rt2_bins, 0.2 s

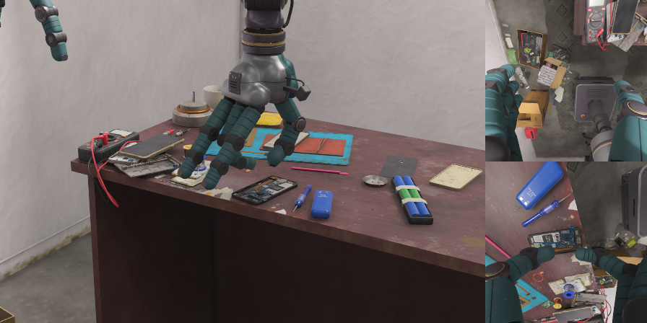R 847 -153 70, 0 0 -100, -95 31 0, 38, tips 0 -37 213, 37 163 208, 0 30 209, -37 163 208. L 738 391 275, 0 0 -100, 0 -100 0, 202, tips 0 120 232, 37 -117 234, 0 -117 234, -37 -117 234. Camera -418 -849 612, 81 47 -35, 51 -86 2

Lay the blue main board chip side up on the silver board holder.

0 127 128 129 128 128 128 201 128 133 122 128 128 128 128 128 128 128 128 128 127 127 128 128 128 128 0 128 128 128 128 128 128 128 128 128 128 128 128
